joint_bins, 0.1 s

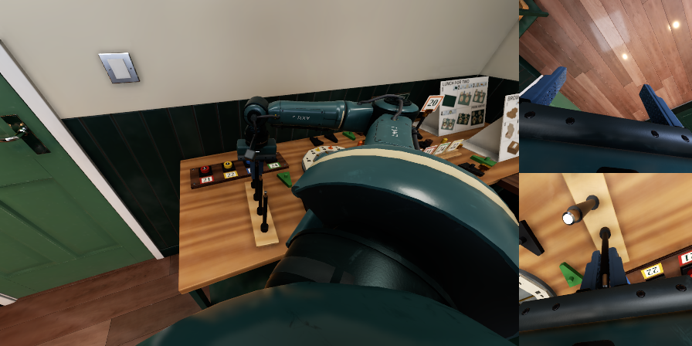R joints 87 89 -88 118 -90 89 -102, 351 -411 128, 1 0 -100, 76 65 1, 11. L joints -29 79 54 122 95 -116 32, 291 438 221, 0 0 -100, -12 99 0, 110. Torso joints 365. Base. Head -53 40. Camera 80 -68 503, 46 -61 -64, -80 -60 0

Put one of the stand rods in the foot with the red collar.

128 128 128 128 128 128 128 0 128 128 128 128 128 128 128 255 128 128 128 128 128 128
